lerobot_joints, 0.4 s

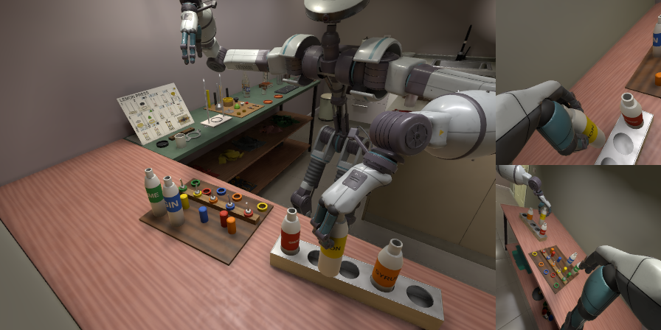R joints 96 73 -31 114 105 -95 2, 539 -363 516, 0 0 -100, 74 68 0, 119, tips 21 -14 152, 30 130 154, 6 130 155. L joints 104 77 -80 105 75 -58 23, 715 464 234, 0 0 -100, -99 14 0, 44, tips 22 -25 153, 34 -89 155, 9 -89 154. Torso joints 492. Base. Camera 1130 661 677, -55 -66 -52, -75 66 -4
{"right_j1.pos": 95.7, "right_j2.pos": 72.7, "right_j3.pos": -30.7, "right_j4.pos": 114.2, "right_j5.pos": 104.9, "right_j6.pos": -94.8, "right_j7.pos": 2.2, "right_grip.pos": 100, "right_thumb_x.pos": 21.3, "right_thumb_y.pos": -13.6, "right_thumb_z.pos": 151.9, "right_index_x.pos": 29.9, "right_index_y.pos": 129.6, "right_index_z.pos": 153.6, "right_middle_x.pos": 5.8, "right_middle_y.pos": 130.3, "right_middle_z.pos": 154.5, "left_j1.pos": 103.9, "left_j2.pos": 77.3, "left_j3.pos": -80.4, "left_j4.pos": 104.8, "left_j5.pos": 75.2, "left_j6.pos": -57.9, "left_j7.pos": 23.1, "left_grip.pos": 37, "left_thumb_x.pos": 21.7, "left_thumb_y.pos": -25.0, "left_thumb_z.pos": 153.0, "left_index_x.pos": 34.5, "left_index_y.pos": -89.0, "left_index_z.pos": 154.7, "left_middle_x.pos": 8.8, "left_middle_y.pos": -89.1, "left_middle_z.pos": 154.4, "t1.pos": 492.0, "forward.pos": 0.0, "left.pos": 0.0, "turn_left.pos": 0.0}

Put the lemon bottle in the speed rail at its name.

{"right_j1.pos": 95.8, "right_j2.pos": 72.5, "right_j3.pos": -30.8, "right_j4.pos": 114.1, "right_j5.pos": 104.7, "right_j6.pos": -95.0, "right_j7.pos": 2.1, "right_grip.pos": 100, "right_thumb_x.pos": 21.2, "right_thumb_y.pos": -13.5, "right_thumb_z.pos": 151.9, "right_index_x.pos": 30.0, "right_index_y.pos": 129.5, "right_index_z.pos": 153.6, "right_middle_x.pos": 5.7, "right_middle_y.pos": 130.2, "right_middle_z.pos": 154.5, "left_j1.pos": 100.7, "left_j2.pos": 85.5, "left_j3.pos": -80.1, "left_j4.pos": 111.5, "left_j5.pos": 75.7, "left_j6.pos": -54.9, "left_j7.pos": 22.4, "left_grip.pos": 24, "left_thumb_x.pos": 24.7, "left_thumb_y.pos": -58.0, "left_thumb_z.pos": 144.0, "left_index_x.pos": 32.2, "left_index_y.pos": -72.1, "left_index_z.pos": 150.7, "left_middle_x.pos": 8.3, "left_middle_y.pos": -73.6, "left_middle_z.pos": 149.3, "t1.pos": 492.0, "forward.pos": -0.2, "left.pos": 0.1, "turn_left.pos": 0.0}
